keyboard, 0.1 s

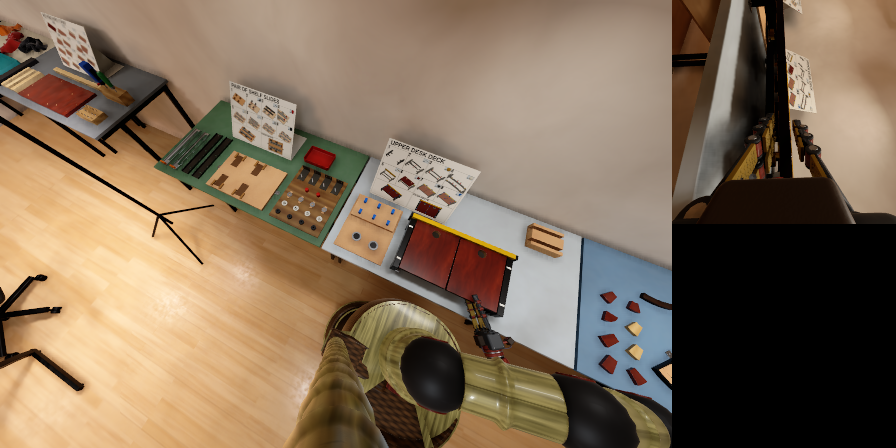R 567 981 87, -15 0 99, 0 -100 0, 28. Base. Camera 1054, 0 91 40, 100 0 0

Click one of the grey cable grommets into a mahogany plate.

> s13
